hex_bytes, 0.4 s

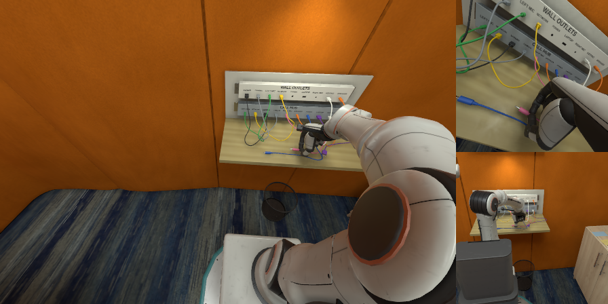R 344 528 481, -4 100 -3, 25 4 97, 0, tips 25 57 154, 27 77 156, 9 63 91, -14 60 81, -31 59 74. Base. Camera 1418, 0 74 67, 100 0 0

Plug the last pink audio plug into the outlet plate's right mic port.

80282288B7B77F87FDFFF7F87E780480280E80280180D7F18027FC7F4800800800800800800
